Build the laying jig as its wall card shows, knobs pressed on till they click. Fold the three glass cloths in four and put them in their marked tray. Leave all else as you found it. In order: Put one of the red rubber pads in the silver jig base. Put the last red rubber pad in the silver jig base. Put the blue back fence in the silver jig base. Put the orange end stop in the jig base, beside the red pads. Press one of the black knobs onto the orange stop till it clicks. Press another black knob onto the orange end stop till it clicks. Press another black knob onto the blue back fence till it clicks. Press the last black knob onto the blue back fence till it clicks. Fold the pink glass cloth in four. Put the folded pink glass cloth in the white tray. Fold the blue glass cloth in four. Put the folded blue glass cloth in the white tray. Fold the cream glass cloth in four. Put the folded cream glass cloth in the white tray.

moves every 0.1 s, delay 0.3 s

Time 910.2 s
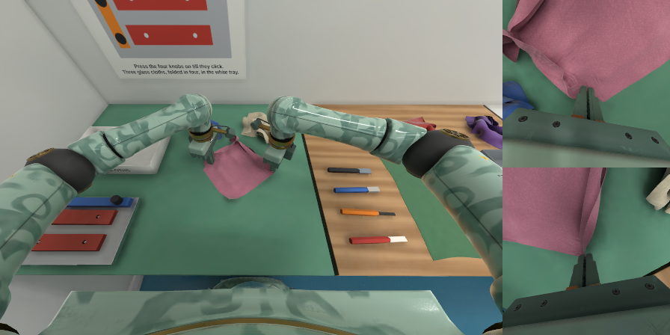C555 R519616332499600500546500589002e585561301 L463623343500600500473500404002e408568296 E500555

L487500504
L487500503
L487500502
L490500502
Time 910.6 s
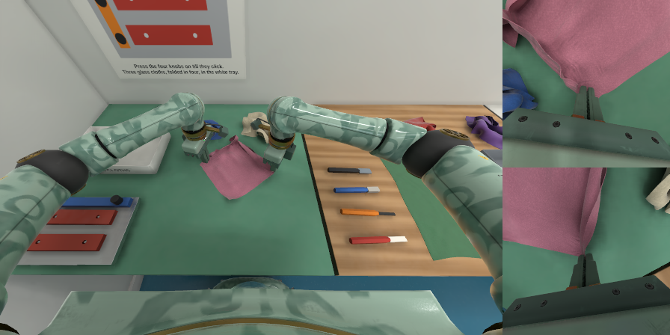C555 R519616332499600501546500589002e585561301 L457623345500600500473500404002e405567295 E500555

L495500501
hold
hold
L500500500501500500500
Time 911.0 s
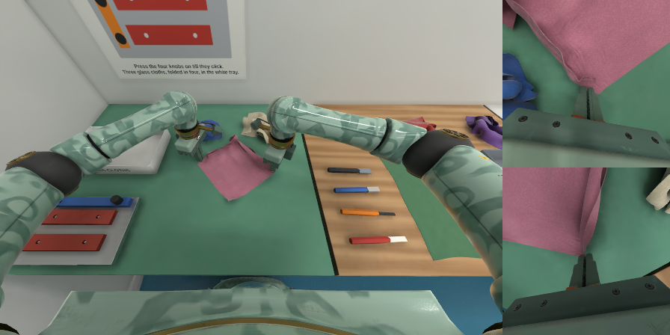C555 R519616332499600500546500589002e585561301 L453623346500600500474500404002e403567294 E500555

hold
hold
L500495500
L500489500
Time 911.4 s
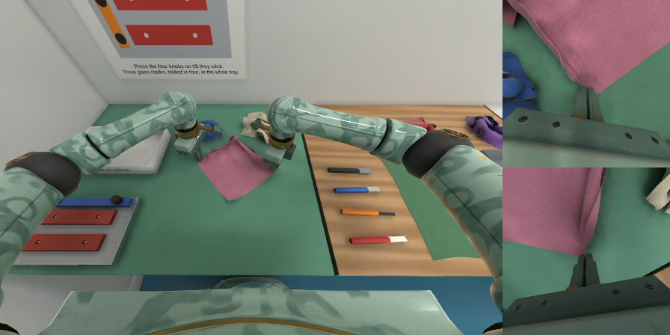C555 R519616332499600500546500589002e585561301 L452623347500600500473500404002e403567294 E500555

L500482500
L502478500
L507477501
L512479502
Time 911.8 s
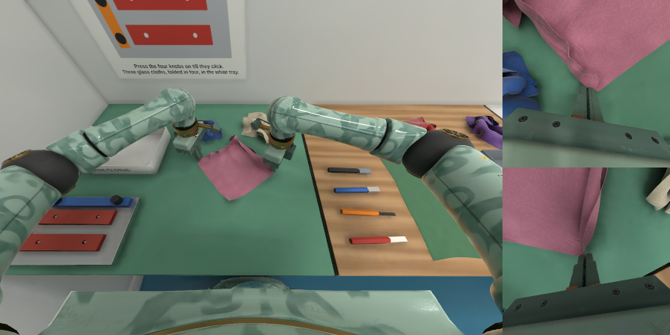C555 R519616332499600500546500589002e585561301 L452620347500600500474500404002e402566294 E500555

L515481503
L516482503
L513485502
L510489501
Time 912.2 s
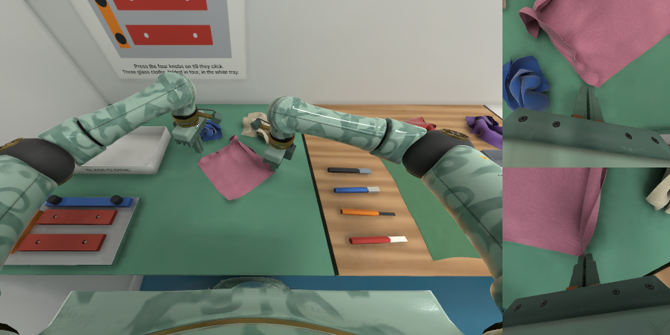C555 R519616332499600500546500589002e585561301 L455611347500600501474501404002e403561296 E500555

L505494501
hold
hold
hold
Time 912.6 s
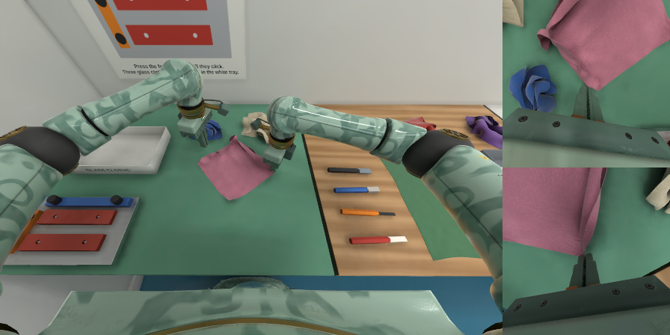C555 R519616332499600501546500589002e585561301 L460605348500600501474500404002e407557299 E500555

hold
L503499500500500500540
L507498501500500500540
L511497502500500500540
L513497502500500500540
L512497501500500500540
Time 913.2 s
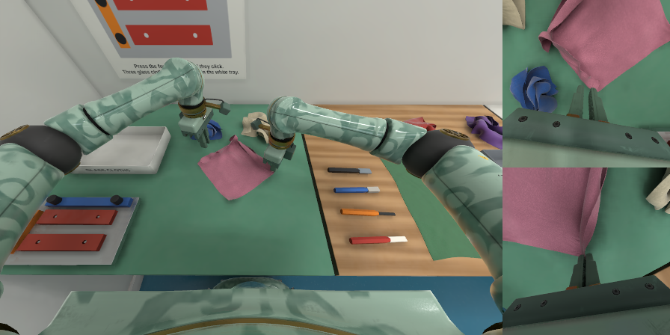C555 R519616332499600500546500589002e585561301 L462605349500600500474500404026e408557300 E500555

L508498501500500500530
L505498500
hold
L500499500
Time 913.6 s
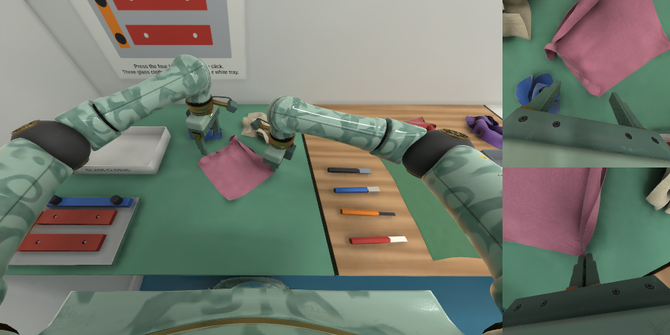C555 R519616332499600500546500589002e585561301 L466604350500600500474500404106e412556302 E500555

hold
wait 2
L501502498501503500460
L502505496501506500460
L503509494500510500463
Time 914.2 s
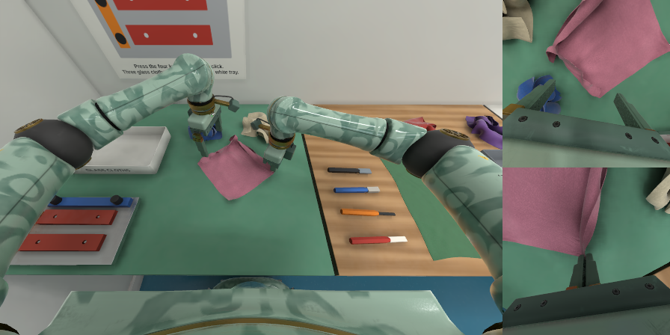C555 R519616332499600500546500589002e585561301 L467604350500600500474500404110e413556302 E500555

L504511493500513500500
L505512493500515500500
L505512493500515500500
L505511493500515500500
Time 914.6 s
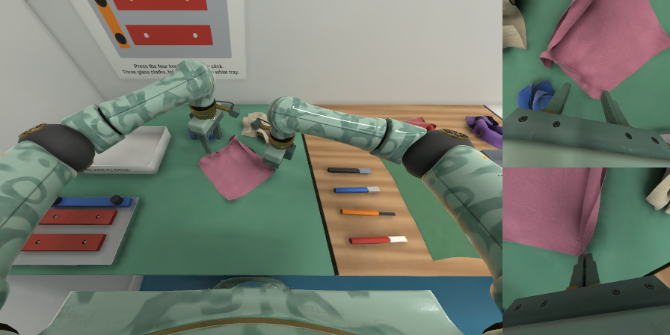C555 R519616332499600500546500589002e585561301 L468607348500600501463500407058e413558302 E500555

L505512492500515500500
L505512493500514500500
L504514494500512500500
L503516496
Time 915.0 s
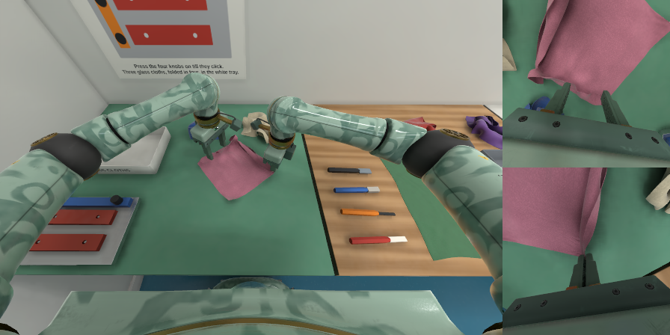C555 R519616332499600500546500589002e585561301 L470612345500600500444500417058e413562300 E500555

L502518497500502500500
L501515498
L500511499
hold
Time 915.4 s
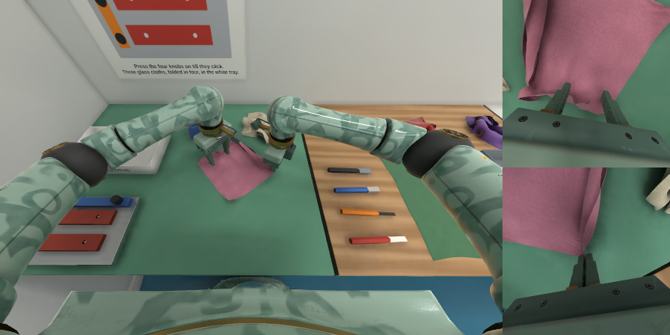C555 R519616332499600500546500589002e585561301 L472619343500600500433500426058e414567299 E500555

L500501499
hold
hold
L498500502
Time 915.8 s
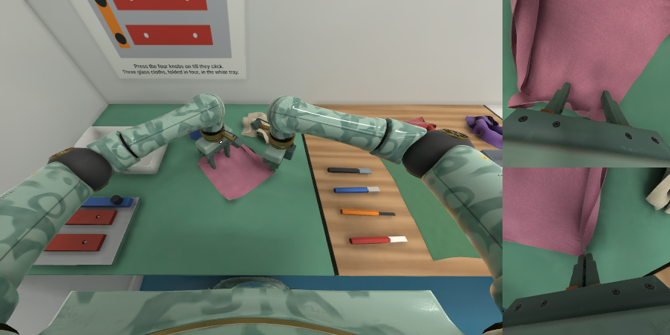C555 R519616332499600500546500589002e585561301 L472622343500600500433500426058e415569298 E500555

L495499504
L493499506
L491499508
L490500508
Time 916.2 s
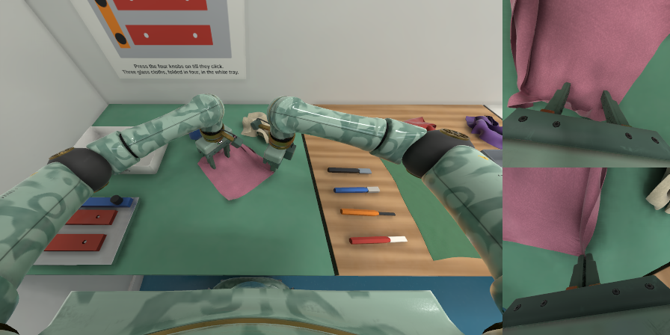C555 R519616332499600500546500589002e585561301 L471623344500600500433500426058e415569298 E500555

L490499508
L490499509
L491499509
L491499509
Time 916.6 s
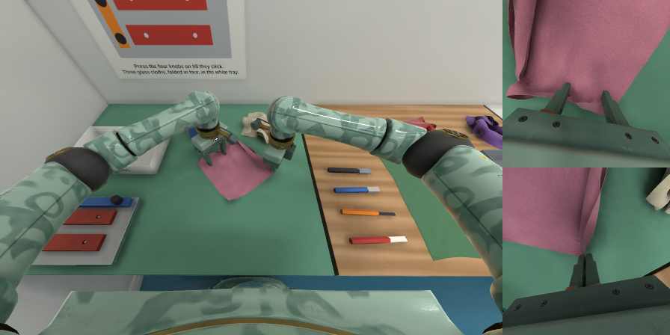C555 R519616332499600500546500589002e585561301 L468623347500600500433500426058e414569298 E500555

L490499509
L490499509
L490500509
L491499508
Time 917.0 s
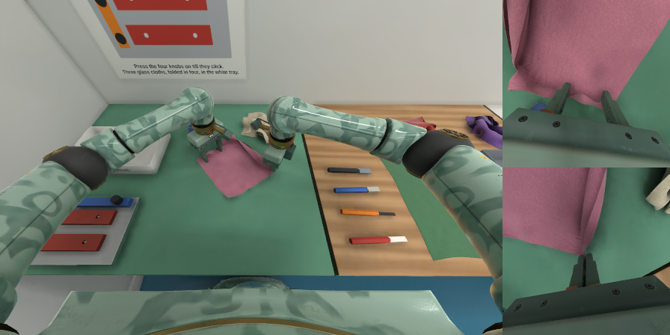C555 R519616332499600501546500589002e585561301 L463622351500600500433500426058e414568298 E500555

L491499508
L490499509
L490500508
L493499507
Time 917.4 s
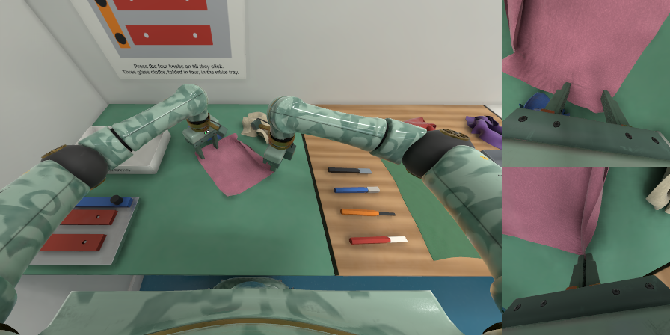C555 R519616332499600500546500589002e585561301 L459622355500600500433500426058e414568298 E500555

L495499505
hold
L499500500
hold
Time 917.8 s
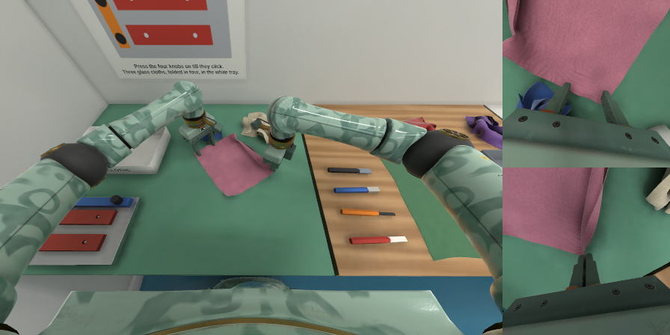C555 R519616332499600500546500589002e585561301 L456622358500600500433500426058e414567299 E500555

hold
L499494500501500500532
L499489500
L500484500
L502481500
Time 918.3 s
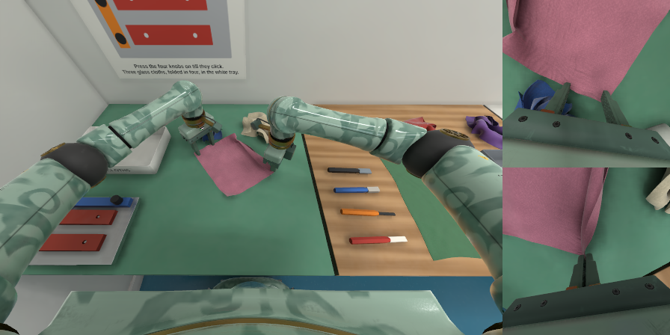C555 R519616332499600500546500589002e585561301 L455622359500600500433500426061e414567299 E500555

L507480499499498500500
L513483497499496500500
L517485496500496500500
L518486495500496500500
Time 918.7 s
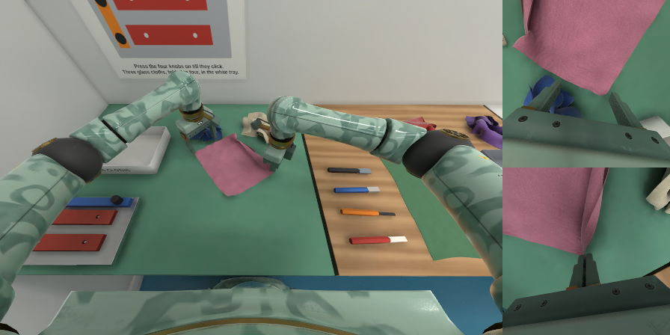C555 R519616332499600500546500589002e585561301 L456616359500600501433501426090e413564300 E500555

L518486495500495500500
L517487495500495500500
L515489496500496500500
L511491497
